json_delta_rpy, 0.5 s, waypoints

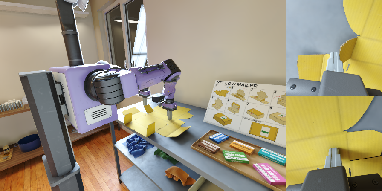R 587 -88 15, 1 -1 -100, -1 -100 1, 0. L 586 173 71, 0 6 -100, 0 -100 -6, 0. Base. Camera -155 -670 469, 63 73 -27, 74 -67 -8

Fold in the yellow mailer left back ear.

{"right": {"position": {"x": -0.6, "y": 1.3, "z": -6.2}, "rotation": {"roll": 0.4, "pitch": 0.3, "yaw": 0.0}}, "left": {"position": {"x": 0.8, "y": -80.3, "z": -0.1}, "rotation": {"roll": -3.5, "pitch": -0.2, "yaw": -0.6}}, "base": {"forward": 0.0, "left": 0.0, "turn_left": -0.1}}
